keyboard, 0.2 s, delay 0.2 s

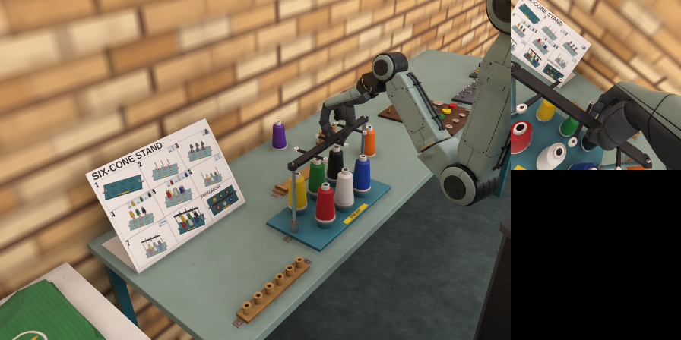R 199 607 1174, -6 100 1, -75 -5 66, 20, tips 20 36 148, 31 76 150, 8 75 149, -13 45 71. Base. Camera 1667, -3 52 86, 100 7 0

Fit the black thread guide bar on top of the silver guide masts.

> z13 thumb 0 -8 1 index 0 7 0 middle 0 8 0 ring 0 0 3
